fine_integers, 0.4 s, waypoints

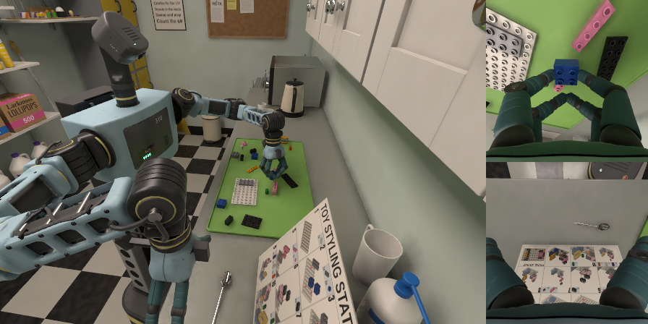R 466 -351 222, 0 0 -100, -25 97 0, 112, tips 19 -95 113, 19 94 113, -19 94 113, -19 -94 113. L 481 237 68, 13 -12 -98, 74 68 1, 25, tips 19 20 130, 19 -22 131, -19 -6 125, -19 5 126. Base. Camera 646 -520 636, -31 77 -55, 93 37 0
46585,-35097,22243,-4026,31136,-4,11170,1857,-9457,11259,1857,9418,11331,-1857,9417,11332,-1857,-9419,11330,48070,23750,6770,11980,27214,-892,2492,1857,1951,13040,1857,-2162,13113,-1857,-589,12549,-1857,489,12575,0,0,0

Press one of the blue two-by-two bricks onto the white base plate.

46608,-35134,22225,-4027,31128,-4,11170,1857,-9459,11256,1857,9448,11306,-1857,9446,11307,-1857,-9449,11306,43905,12212,6334,17289,24464,-1501,1001,1856,-283,12090,1857,1235,11411,-1857,853,11740,-1857,-893,11814,-7,4,0
